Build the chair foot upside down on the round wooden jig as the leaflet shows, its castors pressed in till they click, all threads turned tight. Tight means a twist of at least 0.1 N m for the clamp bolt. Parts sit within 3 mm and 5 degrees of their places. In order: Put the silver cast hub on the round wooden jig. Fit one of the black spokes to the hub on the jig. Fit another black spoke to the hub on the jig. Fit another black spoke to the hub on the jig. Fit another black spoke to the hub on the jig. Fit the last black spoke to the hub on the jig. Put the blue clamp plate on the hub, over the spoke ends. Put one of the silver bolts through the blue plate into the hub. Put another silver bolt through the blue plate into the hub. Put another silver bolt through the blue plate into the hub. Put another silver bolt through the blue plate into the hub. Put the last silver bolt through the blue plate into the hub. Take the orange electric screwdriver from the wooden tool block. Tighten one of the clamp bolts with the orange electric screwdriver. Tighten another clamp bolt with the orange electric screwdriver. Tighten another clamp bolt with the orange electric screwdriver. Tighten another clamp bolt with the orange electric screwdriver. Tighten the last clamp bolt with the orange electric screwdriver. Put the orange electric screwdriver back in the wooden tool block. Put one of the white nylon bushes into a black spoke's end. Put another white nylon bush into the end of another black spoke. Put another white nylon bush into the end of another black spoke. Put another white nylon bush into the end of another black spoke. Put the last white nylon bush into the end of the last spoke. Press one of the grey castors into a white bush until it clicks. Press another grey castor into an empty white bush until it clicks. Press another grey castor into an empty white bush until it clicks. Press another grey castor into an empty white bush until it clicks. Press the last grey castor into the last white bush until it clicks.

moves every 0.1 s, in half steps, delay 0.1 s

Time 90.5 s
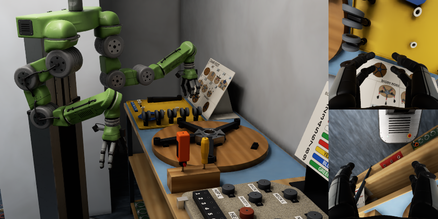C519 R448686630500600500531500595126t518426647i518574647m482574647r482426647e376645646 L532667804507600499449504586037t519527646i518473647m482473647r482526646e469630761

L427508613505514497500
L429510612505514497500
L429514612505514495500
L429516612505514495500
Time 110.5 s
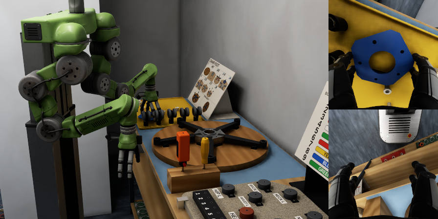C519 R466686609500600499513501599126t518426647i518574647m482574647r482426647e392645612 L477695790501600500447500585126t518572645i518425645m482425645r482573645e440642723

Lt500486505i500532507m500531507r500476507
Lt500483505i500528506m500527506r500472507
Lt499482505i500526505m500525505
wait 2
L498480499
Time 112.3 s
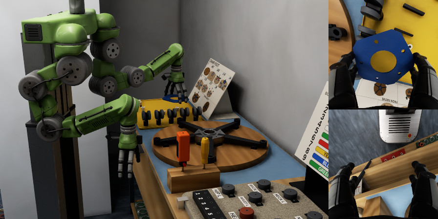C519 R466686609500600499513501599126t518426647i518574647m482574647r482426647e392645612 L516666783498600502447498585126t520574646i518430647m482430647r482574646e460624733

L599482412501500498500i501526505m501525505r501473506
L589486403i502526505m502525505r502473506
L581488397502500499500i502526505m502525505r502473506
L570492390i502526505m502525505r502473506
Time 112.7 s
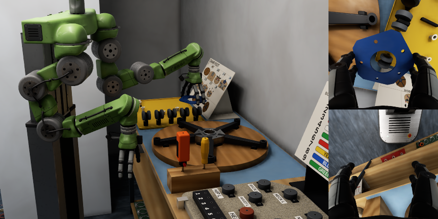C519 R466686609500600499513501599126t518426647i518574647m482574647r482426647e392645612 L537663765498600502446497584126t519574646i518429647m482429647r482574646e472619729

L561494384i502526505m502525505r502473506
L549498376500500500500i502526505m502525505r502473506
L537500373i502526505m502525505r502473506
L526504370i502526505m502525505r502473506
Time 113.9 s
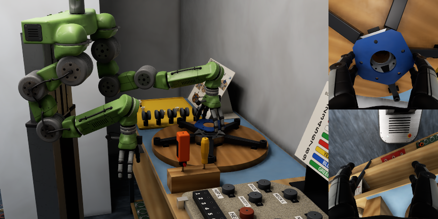C519 R466686609500600500513500599126t518426647i518574647m482574647r482426647e392645612 L551674694497600506447494584126t519574646i518429647m482429647r482574646e477619702

Li502526505m502525505r502473506
Li502526505m502525505r502473506
Li502526505m502525505r502473506
Lt497482505i502526505m503525505r503473506
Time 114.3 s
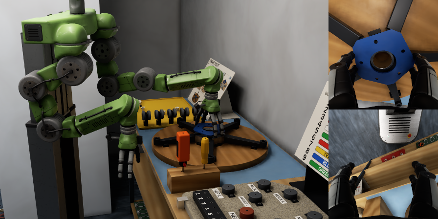C519 R466686609500600500513500599126t518426647i518574647m482574647r482426647e392645612 L551677694497600505447494585126t519574646i518429647m482429647r482574646e477620702

Li503525505m503525505r503473506
Li503525505m503525505r503474506
Li503525505m503525505r503474506
Li503525505m503525505r503474506
Li503525505m503525505r503474506
Li503525505m503525505r503474506
Li503525505m503524505r503474506
L498498499i503525505m503524505r503474506
L500500500i503525505m503524505r503474506
L502502501i503525505m503525505r503474506e504510499
Re502500501 L500504500i503525505m503525505r503474506e504516499
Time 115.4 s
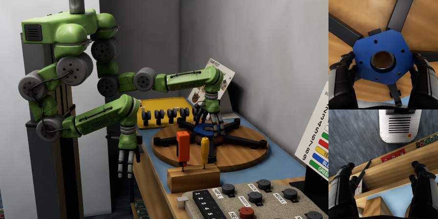C519 R466686609500600500513500599126t518426647i518574647m482574647r482426647e392645612 L551677694497600505447494585126t519574647i518429647m482429647r482574646e477620702

Re500496500 L498506499i503525505m503525505r503474506e502514501
L498506499i503525505m503524505r503474506
L498508499t497481505i503525505m503524505r503474506
L498508499i503525505m503524505r503474506
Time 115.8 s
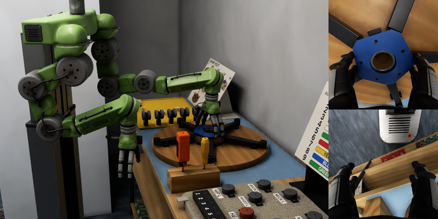C519 R466686609500600500513500599126t518426647i518574647m482574647r482426647e392644612 L551679694497600505447494585126t519574647i518429647m482429647r482574646e477623702

L498504499i503525505m503525505r503474506
Li503525505m503525505r503474506
L498498501t497481504i503525505m503525505r503474506
Li503525505m503525505r503474506
Li503525505m503525505r503474506
L498498499t498491503i502513504m502512504r502487504
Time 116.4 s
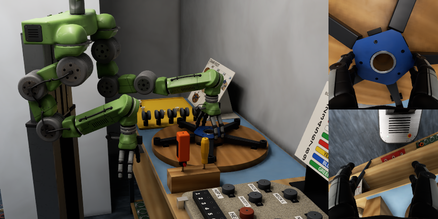C519 R466686609500600500513500599126t518426647i518574647m482574647r482426647e392644612 L551681693497600505447494585126t519573646i518429647m482429647r482574647e477624702

Lt500501500i500501500m500501500r500501500
Li500499500m500499500
Lt500501500i500499500m500499500r500501499
L498490501t500502499i500499500m500499500r500501499
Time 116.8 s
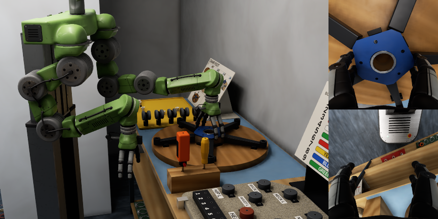C519 R466686609500600500513500599126t518426647i518574647m482574647r482426647e392644612 L551681693497600505447494585126t519575646i518427646m482427647r482576646e477624702

L498480501t500503498i500498499m500498499r500503498
L498474501t500503498i500496498m500497498
L498470499m500497498
L498476499m500497499
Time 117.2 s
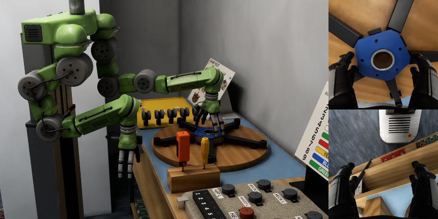C519 R466686609500600500513500599126t518426647i518574647m482574647r482426647e392644612 L551677694497600505447494585126t519578644i518425646m482425646r482577645e477622702

L498486499
Li500499500
hold
hold
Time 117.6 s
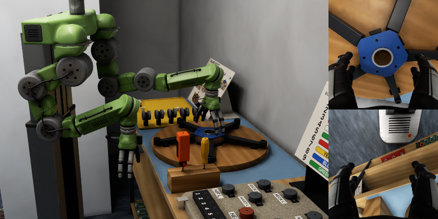C519 R466686609500600500513500599126t518426647i518574647m482574647r482426647e392644612 L551674694497600505447494585126t519579644i518422644m482422645r482578644e478621702

Lt500499501
Lt500498501i500501500m500501500r500499500
Lt500497501i500503501m500503501r500498501
Lt500497502i500503502m500503502r500497502
Lt500497502i500503502m500503502r500497502
Lm500502501
hold
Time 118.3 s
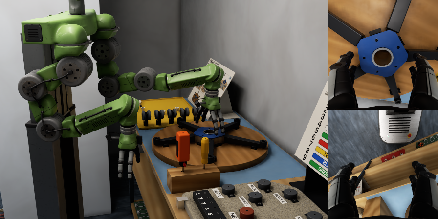C519 R466686609500600500513500599126t518426647i518574647m482574647r482426647e392644612 L551674694497600505447494585126t519574647i518426646m482426647r482574646e478621702

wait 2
L498492514500496500500t500495500i500506500m500505500r500494500
L499486529500490500500t500489500i500511500m500511500r500488500e501500511
Re502500501 L499486543500484500500t500489500i500511500m500511500r500488500e502506515
L498490555502480501500t500491499i500510499m500511499r500489499e503502519
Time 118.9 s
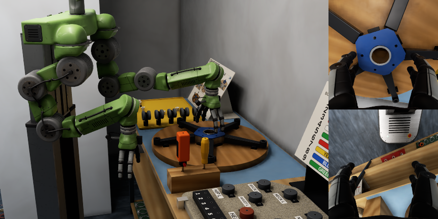C519 R466686609500600500513500599126t518426647i518574647m482574647r482426647e392644612 L551673696497600505444494583119t519568647i518433647m482432647r482567647e478620703

L494490569502476501500t500494500i500511500m500511500r500489500e500496525
L491492580502472501500t500495500i500511500m500511500r500488500e498496531
L487494588502468501500t500494500i500512500m500512500r500487500
L484496593502466501500t500493499i500511497m500512497r500488495
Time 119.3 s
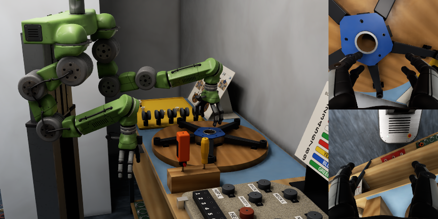C519 R466686609500600500513500599126t518426647i518574647m482574647r482426647e392644612 L551671711495600505431493572095t519557647i518446647m482447647r482552647e478620708

L479496596502466501500t500492500i500511493m500512492r500488490e495502536
L475498597502464501500t500492500i500513486m500513486r500487485e495508536
L471498596502464501500t500491497i500512487m500511487r500489489e493506535
L469498593504466501500t500491492i500511491m500510492r500490494e491500533
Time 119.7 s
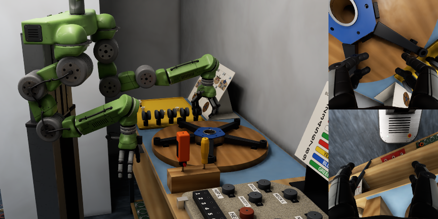C519 R466686609500600500513500599126t518426647i518574647m482574647r482426647e392644612 L547671731494600504414493551069t519548647i518463639m482464639r482535637e476621716

L464498592504466501500t500491489i500510497m500510497r500490498e488500532
L460498589504464501500t500488487i500510499m500510499r500488499e486500531
L456498588504464501500t500489492m500505500r500495500e484498531
L453500587504464501500t500492496i500505500m500505500r500495500e482498530
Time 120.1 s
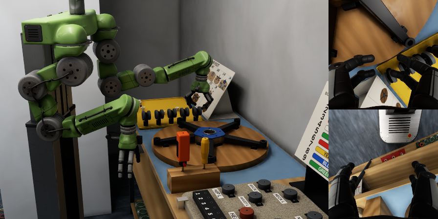C519 R466686609500600500513500599126t518426647i518574647m482574647r482426647e392644612 L540670751492600504404491527042t519534635i518476631m482476631r482522631e474621724

L448500581502464499500t500494499i500504500m500505500e480508528
Re500500500 L444500580502464499500t500495500i500503500m500504500e478516527
L440498579504464501500t500493500e480510528
L439498577504464501500t500494500e479502525
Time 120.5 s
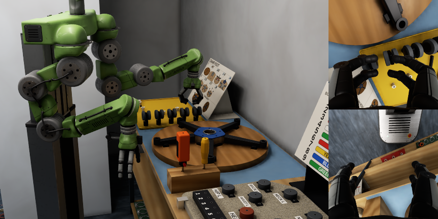C519 R466686609500600500513500599126t518426647i518574647m482574647r482426647e392644612 L530671770492600503400492500026t519524631i518482631m482482631r482517630e469622730

L435502574504464501500t500497500e475502524
L432504569504464499500t500498498i500505498m500505498r500495498e474504522
L428504568504464499500t500498500i500501500m500501500r500500501e472504522
L427502566504464499500i500499500m500499500r500501500e474504522
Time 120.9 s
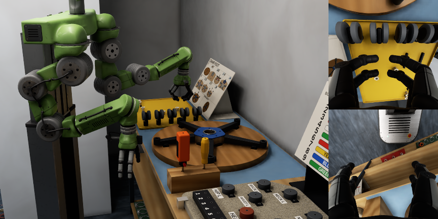C519 R466686609500600500513500599126t518426647i518574647m482574647r482426647e392644612 L517672786491600502404492473019t519518630i518484630m482484630r482516630e464623736

L424504563504464501500i500498501r500502501e474504520
L421508558504464501500e472506520
L418510553504464501500e471508517
L417510551504464499500e469508515
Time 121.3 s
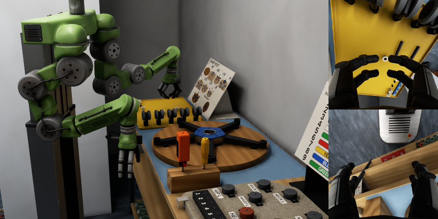C519 R466686609500600499513501599126t518426647i518574647m482574647r482426647e392644612 L501673801491600502415493448018t519517631i518483630m482483630r482516631e458623741

L416510546504464499500e470508513
L412512543504464499500e468510512
Re500500500 L411514539504464499500e468512510
L412516537504464499500e468510510
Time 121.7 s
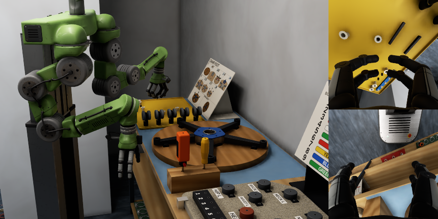C519 R466686609500600499513501599126t518426647i518574647m482574647r482426647e392645612 L480676813491600501435495424018t519517631i518483630m482483630r482517631e450626744

Re500498500 L411520533504464501500e469514508
L412524527504464499500
L418526522504468499500
L428530516504472501500
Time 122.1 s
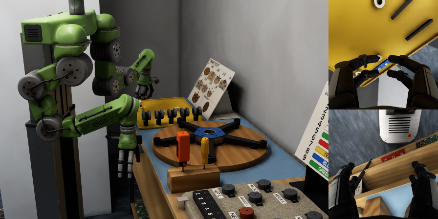C519 R466686609500600500513501599126t518426647i518574647m482574647r482426647e392644612 L462681820492600501457498410018t519517631i518483630m482483630r482517631e443629746

L442532510504478501500
L457534505504484501500
L472532503502490501500
L487528501502494501500
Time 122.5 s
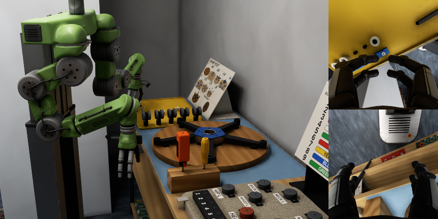C519 R466686609500600499513501599126t518426647i518574647m482574647r482426647e392644612 L451688823492600502471499404018t519517631i518483630m482483630r482517631e440631746

L494516498
L499504498
hold
hold
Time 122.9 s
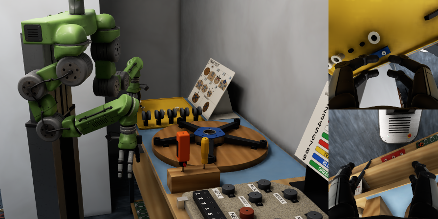C519 R466686609500600499513501599126t518426647i518574647m482574647r482426647e392644612 L449692823491600502473500404018t519517631i518483630m482483630r482517631e440633746

hold
hold
hold
L501498496
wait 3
L501510498501500498500
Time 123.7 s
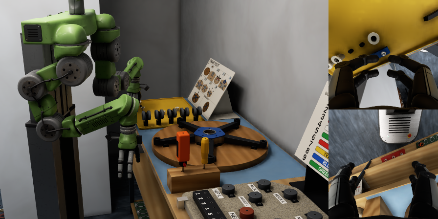C519 R466686609500600499513501599126t518426647i518574647m482574647r482426647e392644612 L449692823491600502473500404018t519517631i518483630m482483630r482517631e440633746

L501518498
L499518498
L501512498
L499508498
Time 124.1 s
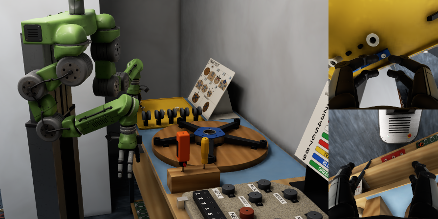C519 R466686609500600499513501599126t518426647i518574647m482574647r482426647e392644612 L449695823492600502473500404018t519517631i518483630m482483630r482517631e440635746

hold
hold
L501498498
Lt500496500i500503500m500502500r500497500
Lt500494500i500505500m500505500r500495500
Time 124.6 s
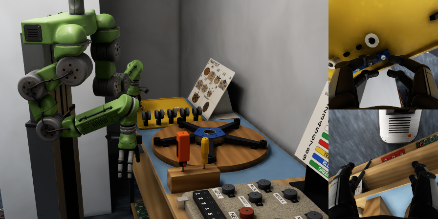C519 R466686609500600499513501599126t518426647i518574647m482574647r482426647e392644612 L449696823492600502473500404017t519517631i518483630m482483630r482516631e440635745

L501500498i500505500r500495500
Lt500496500i500505500m500505500r500495500
Lt500497500i500505500m500505500r500495500
Lt500499500i500502500m500505500r500495500
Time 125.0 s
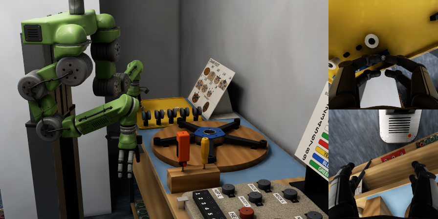C519 R466686609500600499513501599126t518426647i518574647m482574647r482426647e392644612 L450696823492600502473500404005t519510631i518489631m482489630r482510631e440635745

Lt500502499i500499500m500505500r500495500
Lm500505500
Lt500498499i500503499m500501499r500498499
Lt500495498i500507497m500504497r500496496
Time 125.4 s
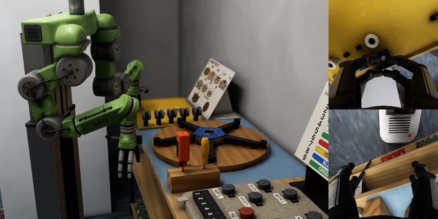C519 R466686609500600499513501599126t518426647i518574647m482574647r482426647e392644612 L450696823492600502473500404007t519512630i518489631m482493631r482507631e440635745

Lt500495498i500508496m500505496r500494495
Li500506497m500504497r500496497
Li500507496m500504497r500495497
Lt500495497i500508496m500505497
hold
